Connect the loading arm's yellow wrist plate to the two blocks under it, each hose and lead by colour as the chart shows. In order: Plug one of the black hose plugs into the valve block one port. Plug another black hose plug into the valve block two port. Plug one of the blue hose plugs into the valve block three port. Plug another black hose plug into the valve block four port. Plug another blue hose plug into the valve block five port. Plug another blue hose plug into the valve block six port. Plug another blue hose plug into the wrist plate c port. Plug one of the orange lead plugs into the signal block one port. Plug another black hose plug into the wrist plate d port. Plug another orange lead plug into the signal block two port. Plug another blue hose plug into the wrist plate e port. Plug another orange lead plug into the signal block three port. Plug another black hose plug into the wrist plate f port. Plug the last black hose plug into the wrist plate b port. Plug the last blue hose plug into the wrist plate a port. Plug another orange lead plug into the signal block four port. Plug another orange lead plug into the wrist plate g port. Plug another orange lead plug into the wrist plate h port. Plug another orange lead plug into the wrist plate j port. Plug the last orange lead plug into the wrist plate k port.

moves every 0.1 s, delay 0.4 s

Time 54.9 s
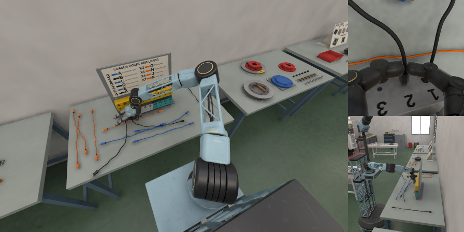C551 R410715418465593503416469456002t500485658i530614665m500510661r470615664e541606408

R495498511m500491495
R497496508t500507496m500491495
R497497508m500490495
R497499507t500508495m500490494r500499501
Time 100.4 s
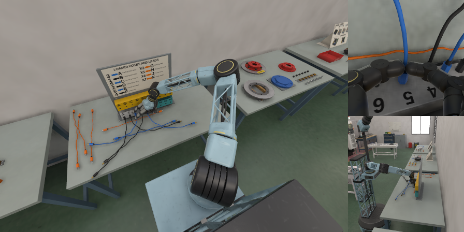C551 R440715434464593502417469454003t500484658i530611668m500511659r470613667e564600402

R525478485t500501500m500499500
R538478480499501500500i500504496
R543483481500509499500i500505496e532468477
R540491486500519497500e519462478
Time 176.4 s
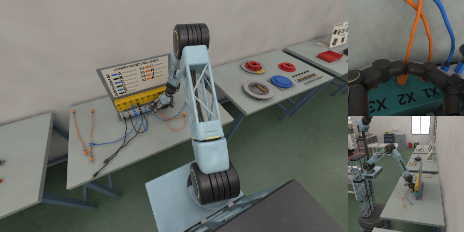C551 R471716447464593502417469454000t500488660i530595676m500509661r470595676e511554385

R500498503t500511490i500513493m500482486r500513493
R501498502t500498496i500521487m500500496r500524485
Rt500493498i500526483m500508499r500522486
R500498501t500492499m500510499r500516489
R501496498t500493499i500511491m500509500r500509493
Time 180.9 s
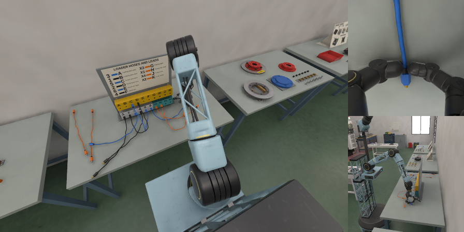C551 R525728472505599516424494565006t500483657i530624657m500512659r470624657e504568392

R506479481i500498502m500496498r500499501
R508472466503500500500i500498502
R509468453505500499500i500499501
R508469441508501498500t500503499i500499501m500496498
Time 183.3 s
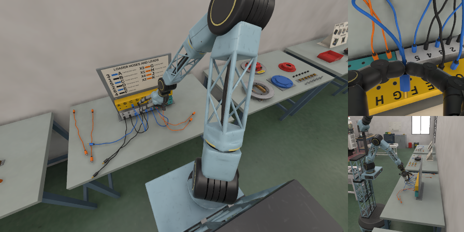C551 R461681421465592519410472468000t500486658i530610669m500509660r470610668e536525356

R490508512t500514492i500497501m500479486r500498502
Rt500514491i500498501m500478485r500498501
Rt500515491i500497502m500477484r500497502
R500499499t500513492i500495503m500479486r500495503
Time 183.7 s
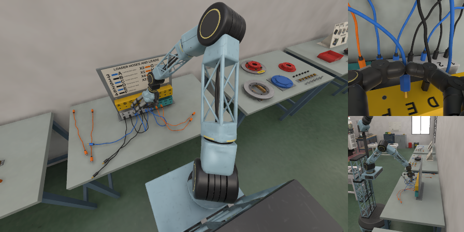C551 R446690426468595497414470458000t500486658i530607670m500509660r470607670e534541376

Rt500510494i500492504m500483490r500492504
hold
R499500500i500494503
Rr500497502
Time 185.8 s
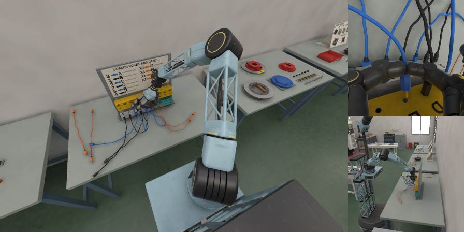C551 R442694429457587475426450454000t500487659i530595676m500509661r470595676e546564391

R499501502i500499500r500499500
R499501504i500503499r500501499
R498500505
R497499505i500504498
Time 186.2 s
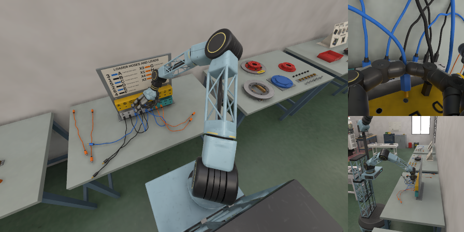C551 R443694429457587475426450455000t500487659i530592678m500509661r470594677e547564392

R497498505501501500500
R498493502506504500500
R498487498512507499500
R497483497516508498500t500514491i500501500m500479486r500501499
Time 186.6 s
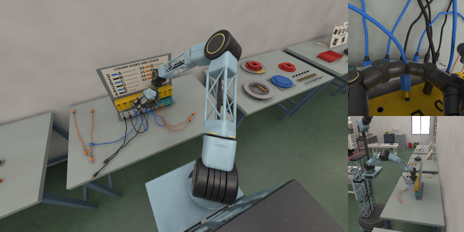C551 R442694431457586474426450455000t500487659i530592678m500509661r470593677e546566393

R497484499517508498500t500516490m500476483
R498489501517508498500t500518488m500473480
R500493502515507498500t500520485m500471477
R500497504506502496500t500522483m500468474
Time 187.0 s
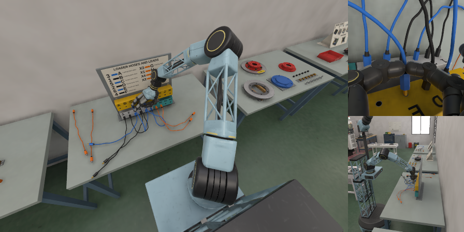C551 R441692431457588483423454455000t500487659i530594676m500509662r470593677e544560389

R500499506496498494500t500523483m500467473
R499500511494497496500
R496499511
R493498512
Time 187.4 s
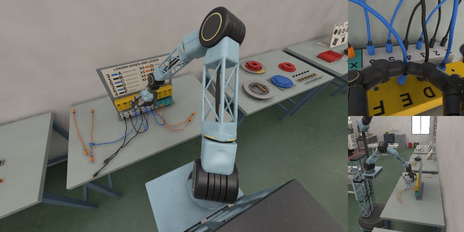C551 R441689431459591509417467455000t500487660i530595676m500508662r470594676e533543378

R492499512
R494497513
R497495511
R498496511
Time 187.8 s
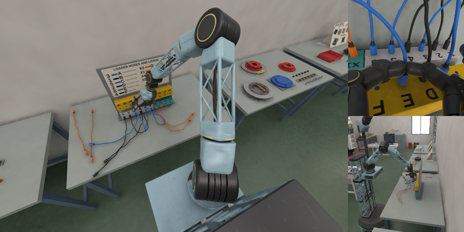C551 R441689432464593501417468455000t500487660i530595676m500508662r470594676e532546380

R498498511
R498498508
R498498504
hold
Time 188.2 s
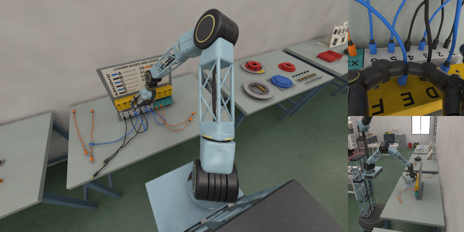C551 R440689433464593501417468455000t500487660i530595676m500508662r470594676e532546381

hold
R498498503
R499498502t500516488i500508496m500476481r500508496
Rt500503495i500519490m500494492r500520489
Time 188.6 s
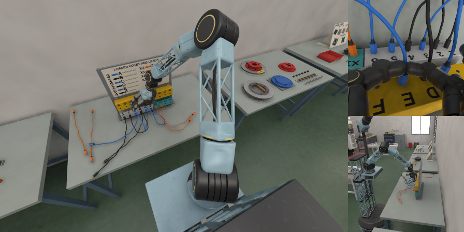C551 R440689433464593501417468455000t500487660i530595676m500508662r470594676e532546381

R499497501t500494498i500522486m500508498r500524486
R500497501t500493498i500520486m500510498r500521486
R500495499t500493499i500512490m500511500r500513490
R500490493t500495499i500510491m500506501r500507494
R499483486500501500500t500498500i500508493m500501501
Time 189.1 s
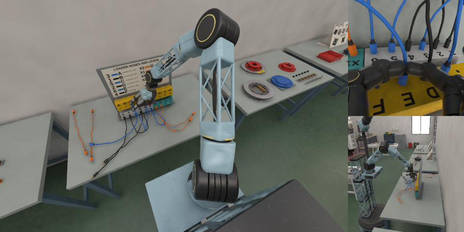C551 R440689433464593501417468455000t500487660i530603673m500508661r470602672e532546380

R492481471499507499500t500501500i500505496
R483484458498514498500i500505496
R473490458498518497500i500501498e459471467
R470495467498519497500e457480473
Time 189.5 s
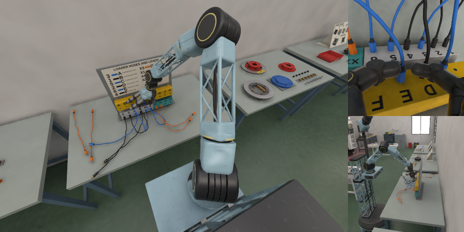C551 R440687432464593502417468455016t500479658i530620661m500519660r470623658e532544378

R470498474497519496500i500501499e457487477
R470499477497519496500i500505496e458491479
R469499478498519496500i500505496e460494480
R469499480498519496500e460496481
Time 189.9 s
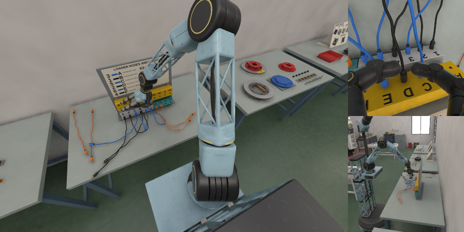C551 R434681418466594506409470470014t500480658i530624657m500518660r470624657e523533367

R470500481498521496500e461499482
R469501481499522495500e463502484
R469501481499523495500e465505487
R469501482499523495500e466506489
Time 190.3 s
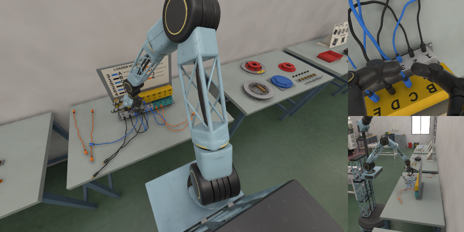C551 R422680408474596511403474498014t500480658i530625657m500518660r470624657e505529358

R470501482499524496500e464507487
R470501482500525496500e462508482
R469501481501526496500e461509480
R468501481501527497500e460511479
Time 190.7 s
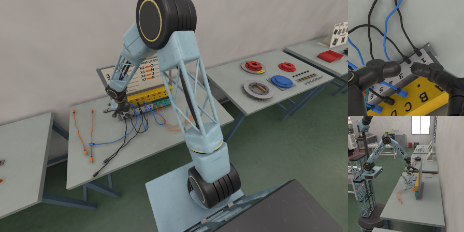C551 R408681400486598516408481534014t500480658i530624658m500518660r470624657e487530351

R466501480501529497500e459513479
R465501479501531498500
R464501479501532498500
R465502479500532498500
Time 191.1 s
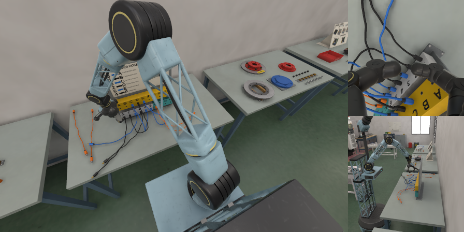C551 R397681393497598518422486561014t500480658i530624658m500518660r470624657e475533346

R464502479499532499500
R464504479499532500500
R464507478498532500500
R464511478498532500500
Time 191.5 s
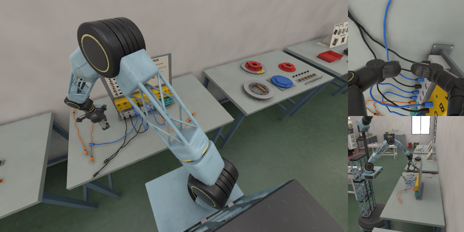C551 R382682385509598518457487589014t500480658i530624658m500518660r470624657e458539338

R464515479498533500500
R463520478498533500500
R463524478498533501500
R463530478498532502500
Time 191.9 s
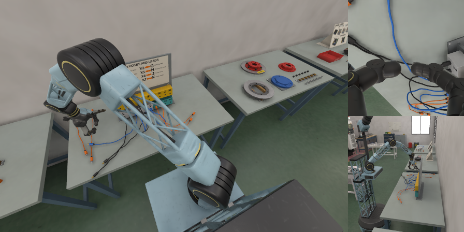C551 R365684375518598509508489599014t500480658i530624658m500518660r470624657e441553332

R465534478499531503500e478538498
R469534481500526503500
R474529484500518503500
R484517490499509502500
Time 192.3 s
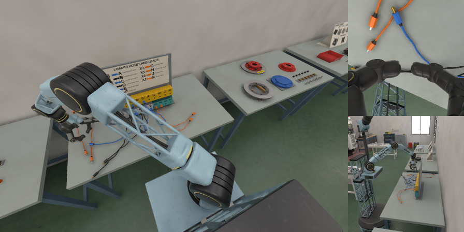C551 R352691366520598499549491587014t500480658i530624658m500518660r470624657e431565330

hold
R500500501
R501499500500500501500
R500500500
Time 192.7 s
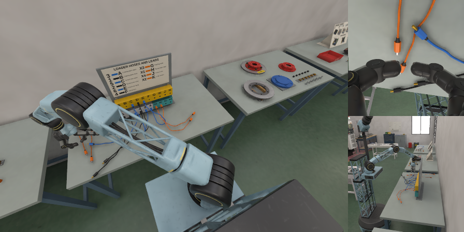C551 R337706357515598491579493561014t500480658i530624658m500518660r470624657e422582328

Rt500499500m500501500
R501505501500504500500t500498500m500502500
R501511500500508500500
R501516500500510500500m500501500
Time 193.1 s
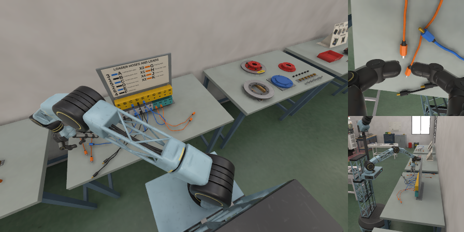C551 R336706357514599491580494560014t500480658i530624658m500518660r470624657e422582328

R501516500500511500500
R501521500500511500500
R500528500500510500500
R500530500500506500500
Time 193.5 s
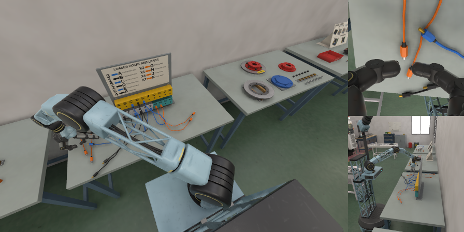C551 R337709357514599490584494554017t500479658i530624658m500519660r470624657e421584328

R500526500500502501500
R501520500
R500515500t500502500i500501499m500499500
R500510501t500505500m500495500
